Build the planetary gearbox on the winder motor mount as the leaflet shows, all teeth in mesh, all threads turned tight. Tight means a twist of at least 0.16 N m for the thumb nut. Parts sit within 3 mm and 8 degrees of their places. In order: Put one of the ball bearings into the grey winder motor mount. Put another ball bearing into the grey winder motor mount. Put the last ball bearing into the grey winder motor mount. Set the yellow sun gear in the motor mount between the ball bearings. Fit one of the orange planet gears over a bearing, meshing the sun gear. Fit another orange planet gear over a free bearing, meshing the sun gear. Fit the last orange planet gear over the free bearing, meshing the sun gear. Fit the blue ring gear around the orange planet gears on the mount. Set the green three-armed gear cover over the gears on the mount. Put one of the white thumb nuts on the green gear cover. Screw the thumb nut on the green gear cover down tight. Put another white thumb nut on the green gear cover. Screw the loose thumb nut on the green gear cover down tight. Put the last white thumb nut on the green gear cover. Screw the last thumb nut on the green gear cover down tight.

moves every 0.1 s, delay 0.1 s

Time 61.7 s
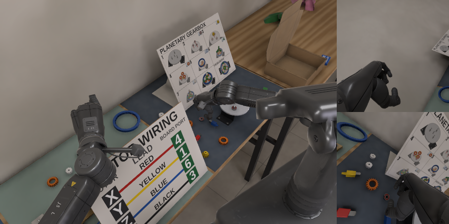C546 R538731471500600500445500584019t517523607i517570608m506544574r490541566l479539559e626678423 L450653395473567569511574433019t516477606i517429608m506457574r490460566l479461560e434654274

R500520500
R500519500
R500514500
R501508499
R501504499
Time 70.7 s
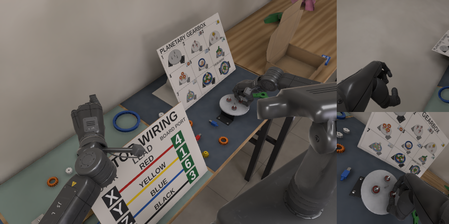C546 R581726485500600500445500583008t517530607i518562608m507545563r490543556l478542551e654666415 L450653395473567569511574433019t516477606i517429608m506457574r490460566l479461560e434654274

hold
Rt500503499i501496499
Rt500499500i500501500
R500500499
Rt500498500i500502500
Rt500497500i500503500
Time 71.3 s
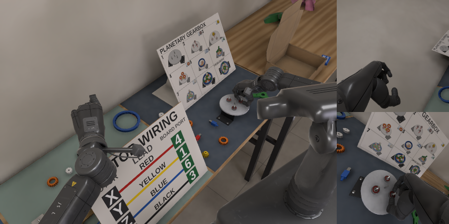C546 R581726485500600500445500584009t517530607i518562608m507545563r490543556l478542551e654666415 L450652395473567569511574433019t516477606i517429608m506457574r490460566l479461560e434654274

Rt499495500i499505500
Rt500495500i499506500m500499505r500498503l500498503
Rt500497500m500498507r500499503l500499503
Rm500498508r500498506l501498506
Rm500500506r500499503l501500504
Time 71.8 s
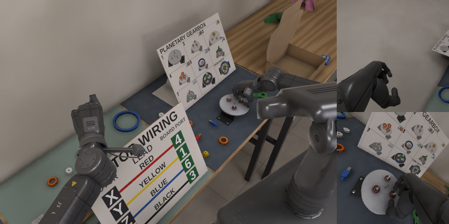C546 R581726485500600500445500584018t516524607i517569608m507543567r490542558l478541553e654666415 L450653395473567569511574433019t516477606i517429608m506457574r490460566l479461560e434654274

R500497500m500501504r500500502l500500503
R500494500r500500502l500500502
R500487499m500500502
R499479498t500502500i500498500r500499504l501499502
R497472495500499501500t500502499i500498499
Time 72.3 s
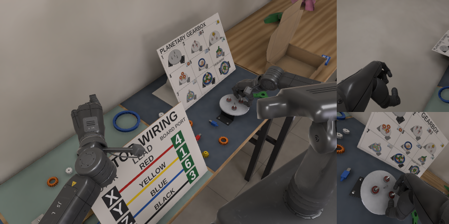C546 R581724485500600500445500584018t517524607i517570608m507544574r490541563l478540558e654665415 L450653395473567569511574433019t516477606i517429608m506457574r490460566l479461560e434654274

R493468491499498502500t500501500i500499500
R487470482498497503500t500501500
R482477473496496503500
R475484464496495504500
R471489459495494505500
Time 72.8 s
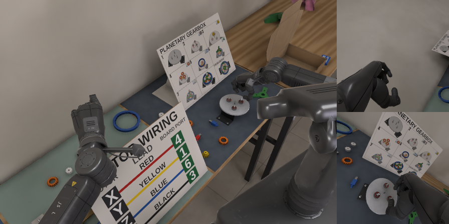C546 R577712479497600498442500582015t517526607i517568608m507543574r490540566l479539559e656661414 L450653395473567569511574433019t516477606i517429608m506457574r490460566l479461560e434654274

R469494456495493506500
R469495455494493506500
R469499455495494506500
R469503456495494506500
R469510456495495505500e493508503
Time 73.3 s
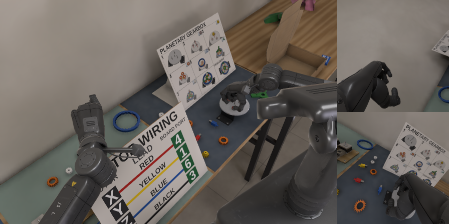C546 R562709458489599489434501575015t517526607i517568608m507543574r490540566l479539559e656662414 L450653395473567569511574433019t516477606i517429608m506457574r490460566l479461560e434654274

R469514457496495505500
R470517458496496504500
R470519457496496504500
R472519460497496504500
R474520463497496504500
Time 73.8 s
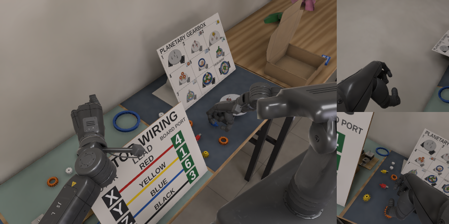C546 R547715437482597481428501570015t517526607i517568608m507543574r490540566l479539559e651669416 L450653395473567569511574433019t516477606i517429608m506457574r490460566l479461560e434654274

R480520471498497503500
R485520478498498502500
R492516488
R496511494
R500506499
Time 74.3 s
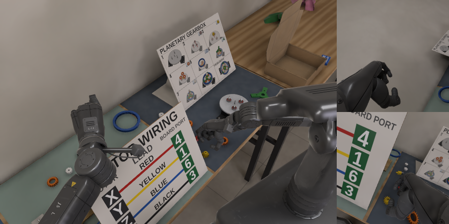C546 R538725424479595477425500566015t517526607i517568608m507543574r490540566l479539559e645678415 L450653395473567569511574433019t516477606i517429608m506457574r490460566l479461560e434654274

hold
hold
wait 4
R501500501
hold
hold
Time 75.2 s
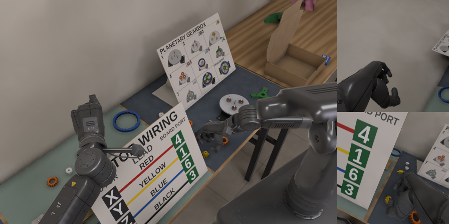C546 R538727424479595477425500566015t517526607i517568608m507543574r490540566l479539559e645678415 L450653395473567569511574433019t516477606i517429608m506457574r490460566l479461560e434654274

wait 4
R500503499
R500509498
R500516497
R500520497
R500518499
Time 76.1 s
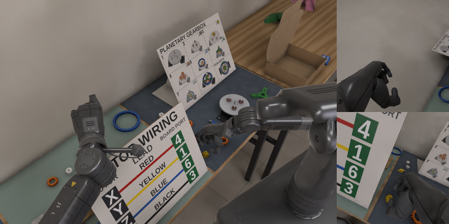C546 R538730424479595477425500566015t517526607i517568608m507543574r490540566l479539559e645680414 L450653395473567569511574433019t516477606i517429608m506457574r490460566l479461560e434654274

R500513500
R500507500
R500504500
hold
hold
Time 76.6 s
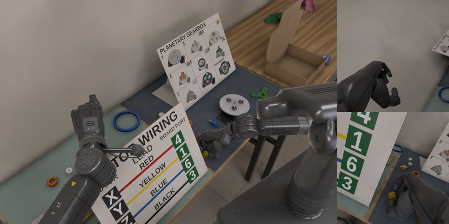C546 R538736423479595477425500566015t517526607i517568608m507543574r490540566l479539559e645682413 L450653395473567569511574433019t516477606i517429608m506457574r490460566l479461560e434654274

hold
Rt501502500i501497500
Rt501504500i501495500
Rt501504500i501495500
Rt500503500i500495500
Rt500502500i500495500
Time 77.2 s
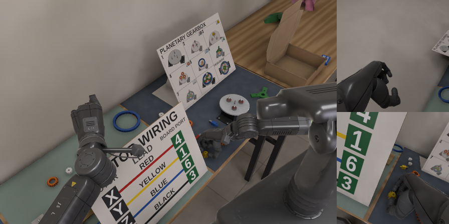C546 R538736424479595477425500566009t518529607i518564608m507543574r490540566l479539559e645682413 L450653395473567569511574433019t516477606i517429608m506457574r490460566l479461560e434654274

Rt500502500i500495500
Rt500502500i501495500
Rt500503500i501495500
Rt500504500i501494500
Rt500501499i500498499m500500499
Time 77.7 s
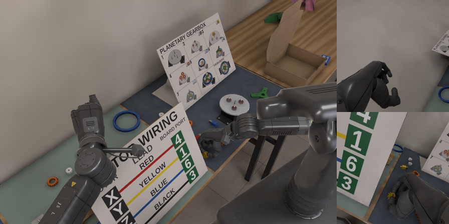C546 R538736424479595477425500566003t517532607i519557609m507543574r490540566l479539559e645682413 L450653395473567569511574433019t516477606i517429608m506457574r490460566l479461560e434654274

Rt500503497i500497496m500500498r500500498l500500499
Rt501505496i501495495m500500497r500500497l501500497
Rm500500497
Rt500505498i501492497m500500497r500500497
Rm500500497r500500497l501500498
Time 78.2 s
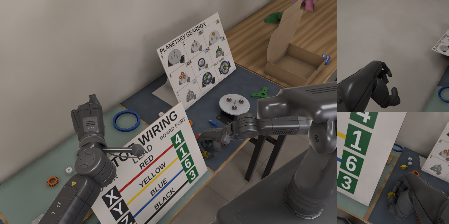C546 R538736424479595477425500566002t518534606i518558608m507543571r490540563l479539557e645682413 L450653395473567569511574433019t516477606i517429608m506457574r490460566l479461560e434654274

Rm500500497l500500498
Rm500500497r500500497l500500498
Rm500500497l500500498
R501499499m500500497r500501497l500501498
R501498499
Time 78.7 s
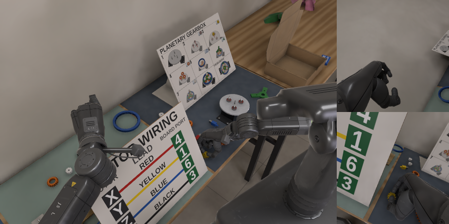C546 R538736424479595477425500566002t518533607i518557609m507543566r490540559l479539554e645682413 L450653395473567569511574433019t516477606i517429608m506457574r490460566l479461560e434654274

R500494500m500501497r500501498l500501498
R500488500
R501480502
R504473505500501499500i502493495m500501499r500501499l500501499e503485506
R508468512500503499500e507481506
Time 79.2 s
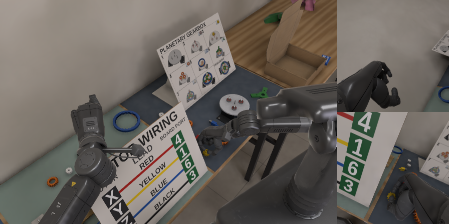C546 R538731424479595477425500566002t518533607i518557609m507544563r490541557l478541551e645681414 L450653395473567569511574433019t516477606i517429608m506457574r490460566l479461560e434654274

R513467520500506500500e511478504
R519468530500510500500i501493496r499502499
R524470538500512500500
R527473543500513500500
R528475544500513500500
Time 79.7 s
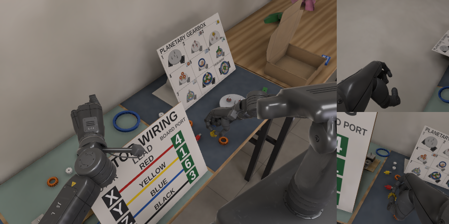C546 R546716437477595480435500576003t518533607i519556608m507545563r490543556l478542551e650671415 L450653395473567569511574433019t516477606i517429608m506457574r490460566l479461560e434653274

R528478545500513500500
R529482546500513500500
R529489547500512500500
R530494548500512500500
R530499548500511499500
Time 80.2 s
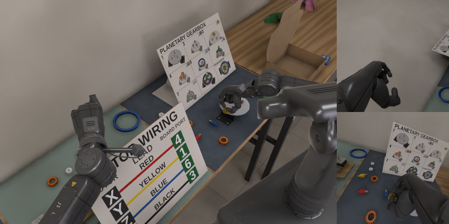C546 R559708459473595485452500588003t518533607i519556608m507545563r490543556l478542551e656664413 L450653395473567569511574433019t516477606i517429608m506457574r490460566l479461560e434654274

R530501548501510499500
R526503543501509500500
R521505535501508500500
R515507524500505500500
R508508513500503500500
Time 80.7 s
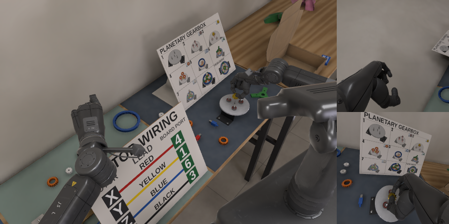C546 R571710480471595489466500594003t518533607i519556608m507545563r490543556l478542551e656663414 L450653395473567569511574433019t516477606i517429608m506457574r490460566l479461560e434653274

R504508505
R501507501
R500505500
R500503499
R500501499
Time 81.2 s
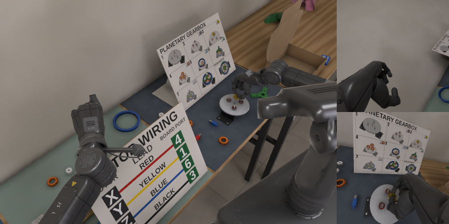C546 R573713482471595490468500595003t518533607i519556608m507545563r490543556l478542551e656665414 L450653395473567569511574433019t516477606i517429608m506457574r490460566l479461560e434653274

hold
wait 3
Rt500506496
R499498499
hold
hold
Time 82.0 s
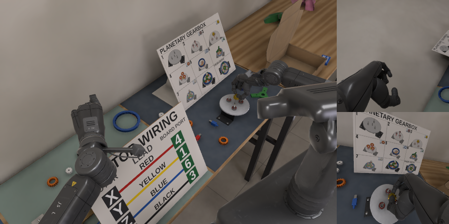C546 R573714482471595490468500595003t518533607i519556608m507545563r490543556l478542551e656665414 L450653395473567569511574433019t516477606i517429608m506457574r490460566l479461560e434654274

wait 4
R500500500499500502500
R500502500495500505500
R501503500492500508500
R501504500491501509500e501498500
R501504500493501508500e500499501
